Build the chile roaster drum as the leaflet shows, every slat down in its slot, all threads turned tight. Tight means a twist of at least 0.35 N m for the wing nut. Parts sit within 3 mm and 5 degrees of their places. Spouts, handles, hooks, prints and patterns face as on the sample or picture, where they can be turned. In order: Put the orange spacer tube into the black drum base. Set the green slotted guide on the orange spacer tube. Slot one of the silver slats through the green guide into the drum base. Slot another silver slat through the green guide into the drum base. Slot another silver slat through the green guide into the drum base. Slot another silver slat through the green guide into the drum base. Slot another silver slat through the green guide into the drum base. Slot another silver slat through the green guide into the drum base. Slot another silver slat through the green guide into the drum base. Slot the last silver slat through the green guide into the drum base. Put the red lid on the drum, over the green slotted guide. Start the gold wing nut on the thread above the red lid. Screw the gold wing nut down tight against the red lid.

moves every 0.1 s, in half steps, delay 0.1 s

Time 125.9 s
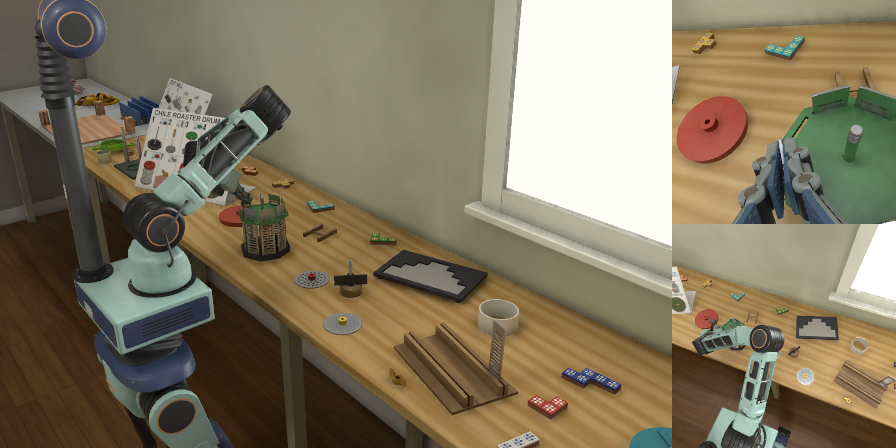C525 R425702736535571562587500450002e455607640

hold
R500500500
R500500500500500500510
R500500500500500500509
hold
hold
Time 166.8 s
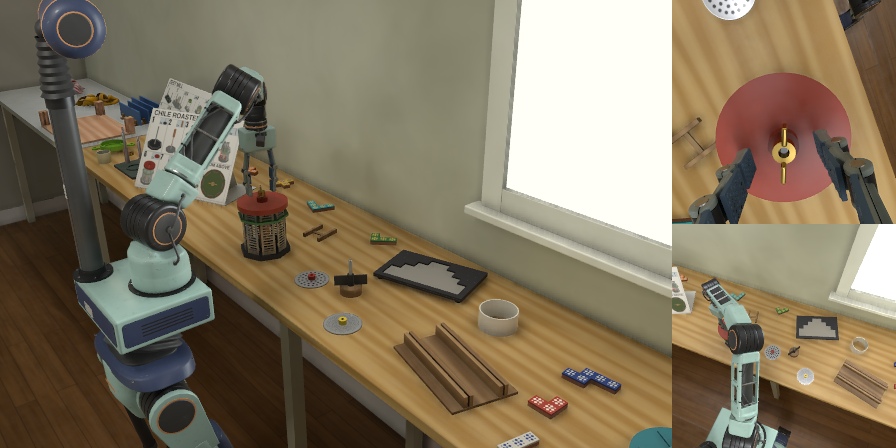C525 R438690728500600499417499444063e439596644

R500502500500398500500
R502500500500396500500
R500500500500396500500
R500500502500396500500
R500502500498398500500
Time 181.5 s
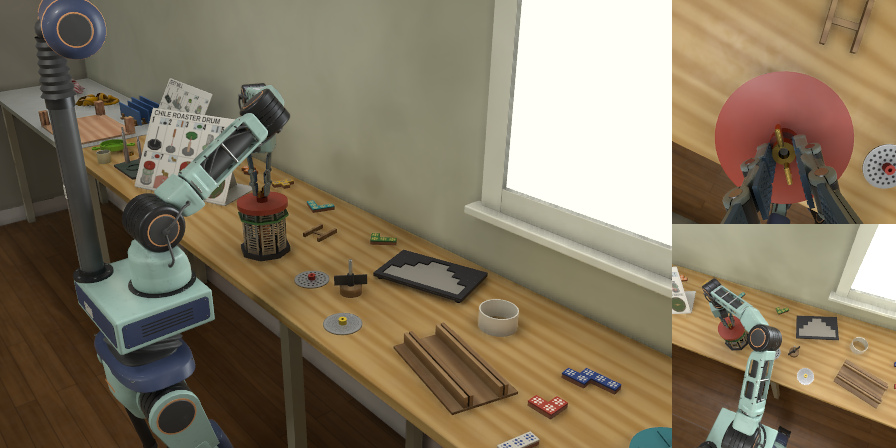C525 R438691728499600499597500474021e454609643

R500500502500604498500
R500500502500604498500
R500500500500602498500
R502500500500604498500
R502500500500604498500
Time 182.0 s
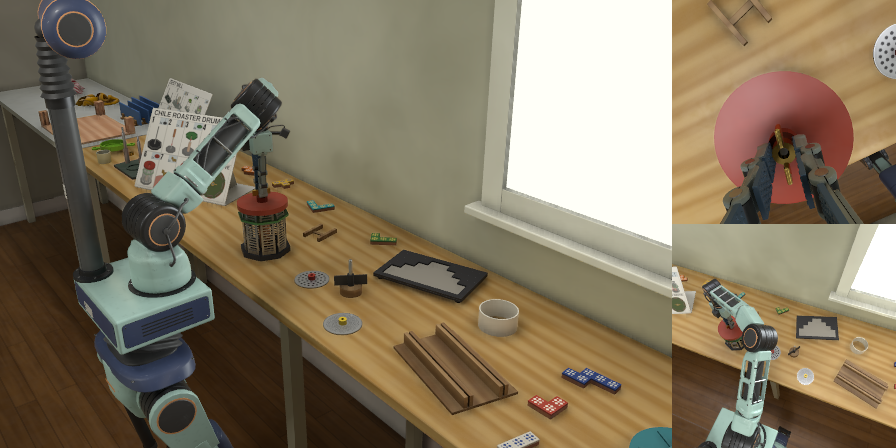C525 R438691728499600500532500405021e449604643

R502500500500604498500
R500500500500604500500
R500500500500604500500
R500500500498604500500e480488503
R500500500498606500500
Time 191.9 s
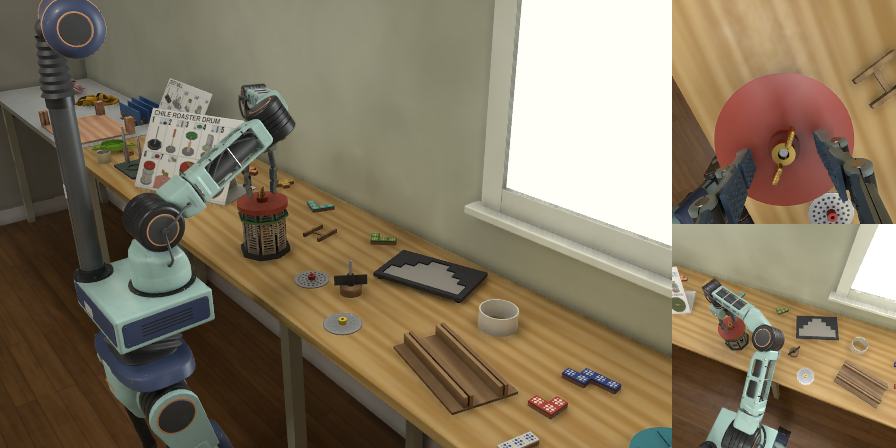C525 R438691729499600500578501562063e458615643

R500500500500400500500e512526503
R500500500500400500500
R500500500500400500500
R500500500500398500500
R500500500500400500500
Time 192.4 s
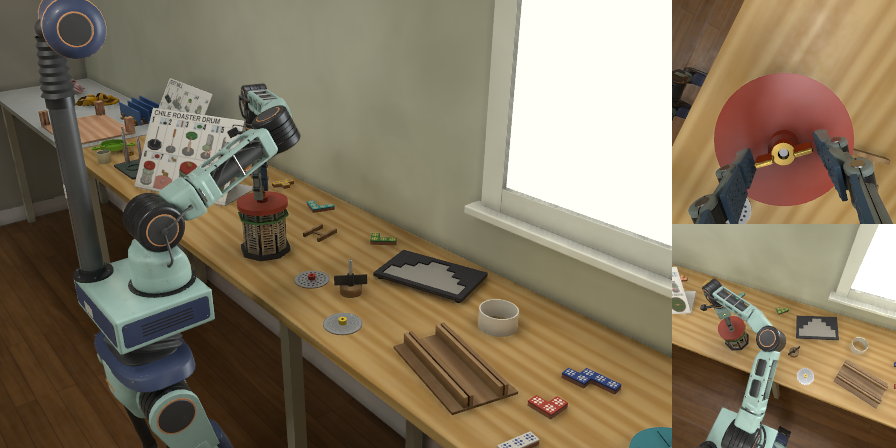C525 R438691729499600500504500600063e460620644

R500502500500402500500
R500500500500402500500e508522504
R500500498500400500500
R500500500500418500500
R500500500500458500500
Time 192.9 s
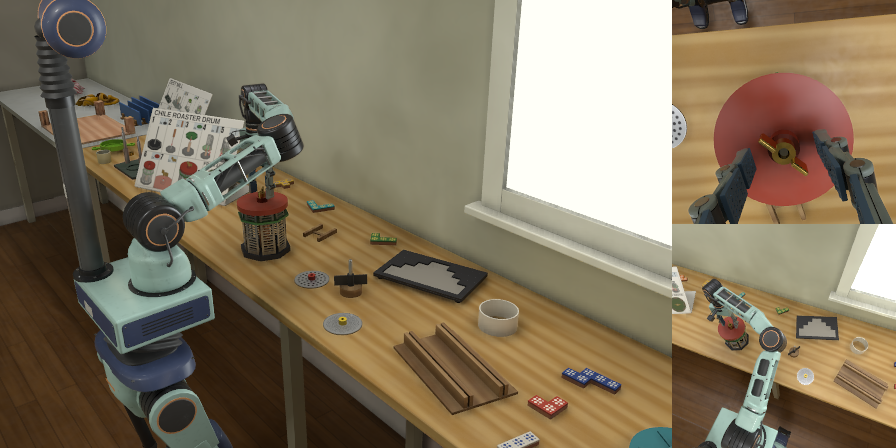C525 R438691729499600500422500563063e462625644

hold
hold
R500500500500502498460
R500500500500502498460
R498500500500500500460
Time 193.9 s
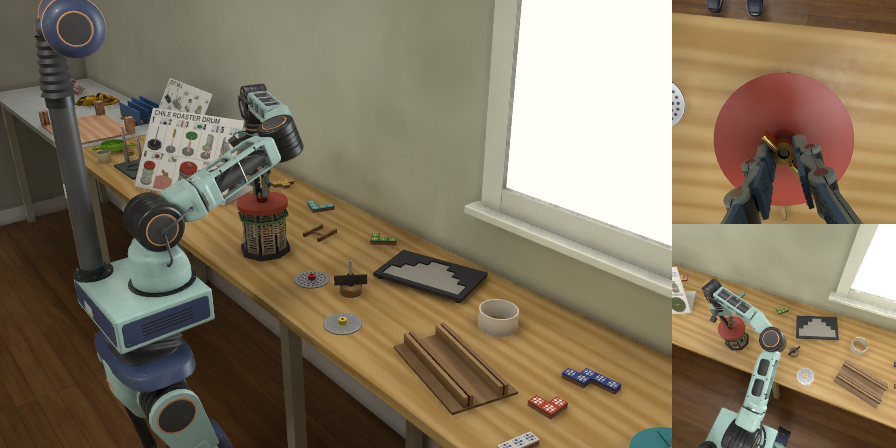C525 R438691729500600499416500554021e462626645

hold
hold
R500504500500516500500
R500508500500534500500
R500510500500546500500
R500510500500548500500
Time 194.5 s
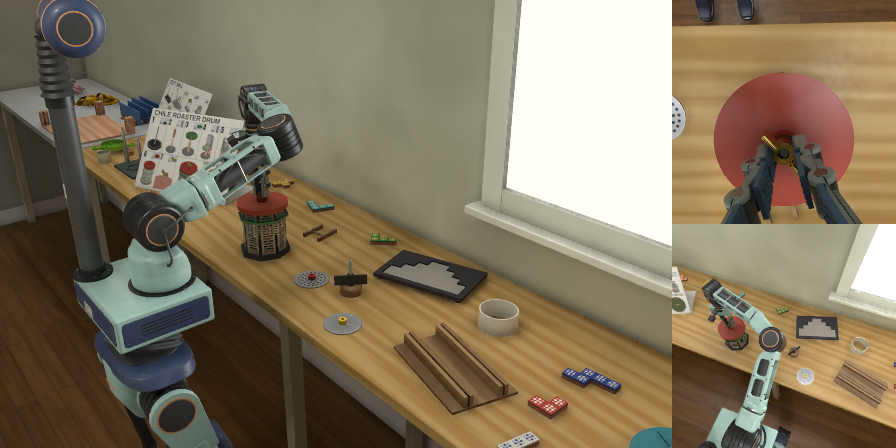C525 R438691729500600499425500566020e462625645

R500510500500532500500
hold
hold
R500502502500500500500
hold
hold
hold
R500500500
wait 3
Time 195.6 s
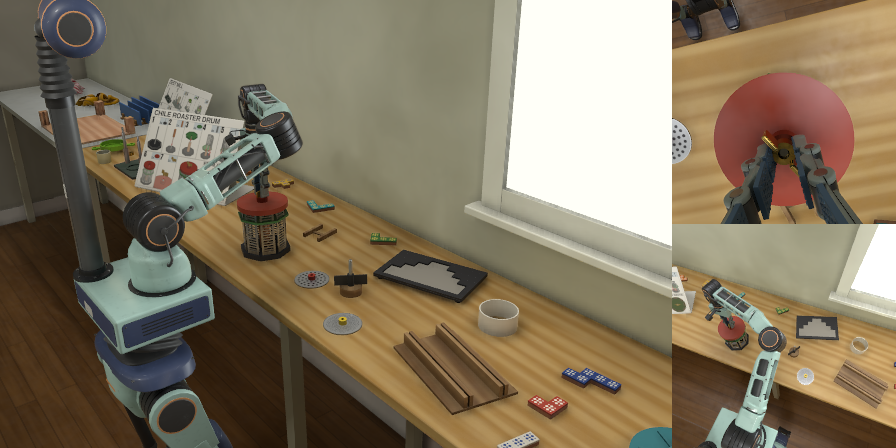C525 R438691729500600500437500578020e462624644

R500500500500500500519
hold
hold
hold
hold
R500490500500502500500
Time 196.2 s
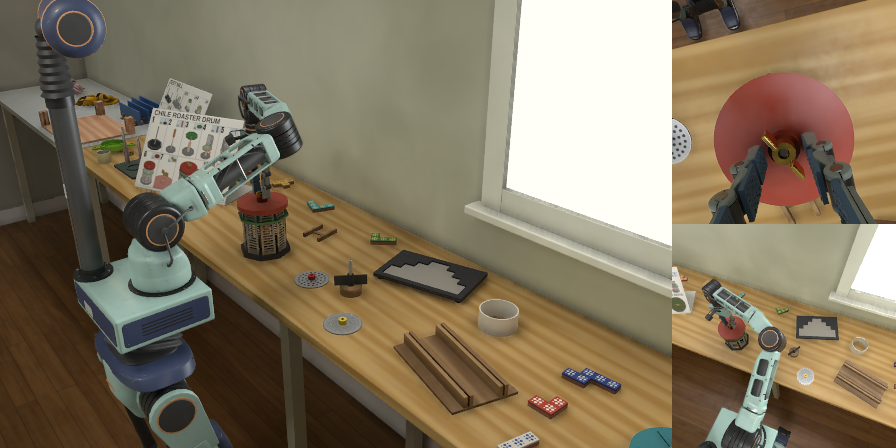C525 R438691729500600499437500578040e462624644

R500472500500504500500
R500448500
R500428500
R500428500
R498444500
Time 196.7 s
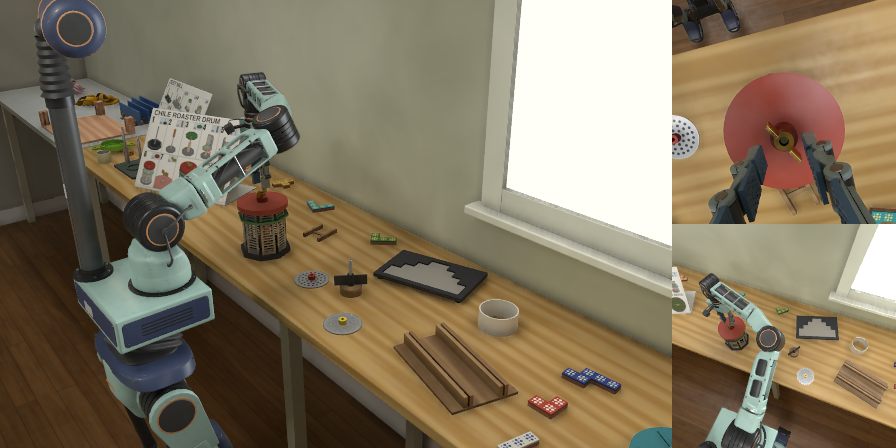C525 R438679729500600500439500579040e458617644

R498466500
hold
hold
hold
hold
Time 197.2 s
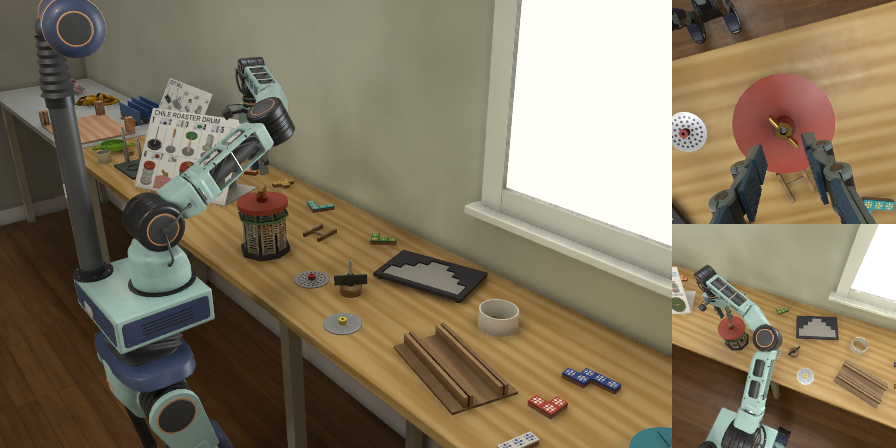C525 R438673729500600499439500579040e457615644

hold
R502502498
hold
hold
hold
hold
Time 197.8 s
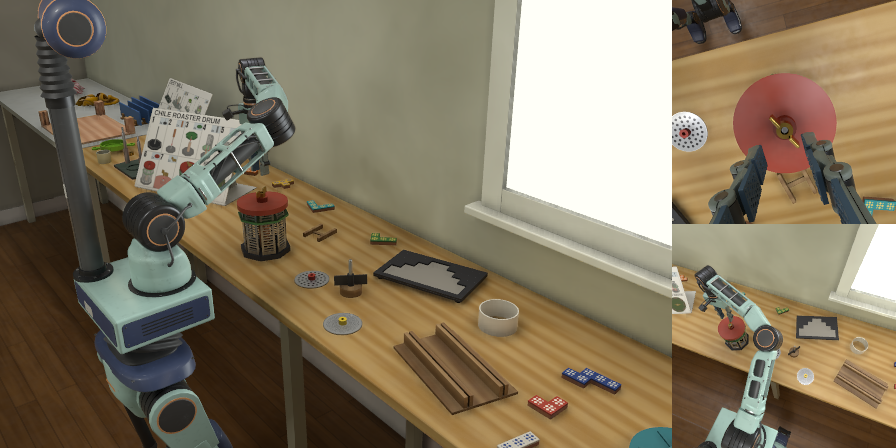C525 R438673728500600499439500579040e457615644

hold
hold
hold
hold
hold
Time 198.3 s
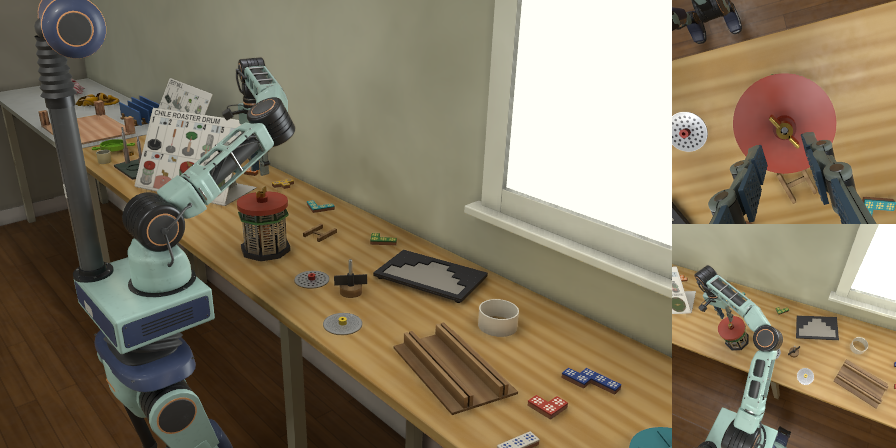C525 R438673728500600499439500579040e457615644

done
